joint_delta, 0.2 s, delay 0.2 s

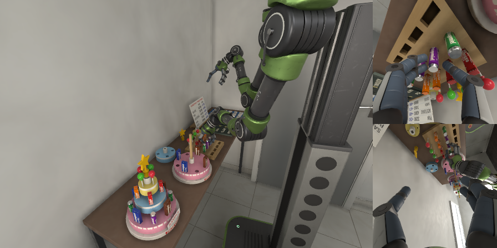R joints 57 16 131 -132 107 19, 409 -439 1262, 31 53 -79, -87 50 0, 100, tips 0 -59 146, 12 58 147, -12 58 147. L joints -61 18 68 -42 -75 -77, 411 -222 898, 13 -23 -97, 87 49 0, 29, tips 0 24 146, 12 -23 147, -12 -22 147. Torso joints 785. Base. Camera 172 773 1514, 32 -85 -42, -94 -34 -5

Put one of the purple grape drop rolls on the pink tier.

R500500500500500500501t500499500i500500500m500500500 L500500500500500500484t500492500i500511499m500510500 B500500500
